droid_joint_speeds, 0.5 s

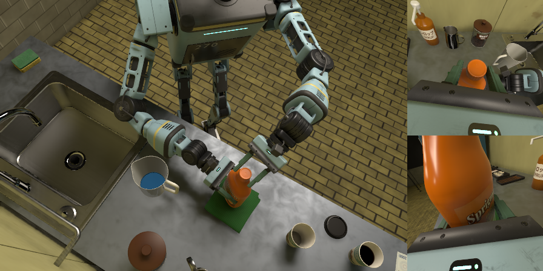R joints 70 29 -52 87 -147 18 20, 696 -84 116, 80 59 -10, 59 -81 1, 73. L joints 113 5 -74 51 -78 52 -24, 683 -98 257, 35 -75 -57, -91 -42 0, 52. Torso joints 454. Camera 913 -360 1138, -40 18 -90, 26 96 8

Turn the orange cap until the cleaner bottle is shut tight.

[0.00, 0.00, 0.00, 0.01, 0.00, 0.00, 0.00, 0.43, 0.19, 0.06, -0.39, 0.54, -1.12, -0.12, 1.91, 0.52, -0.001]
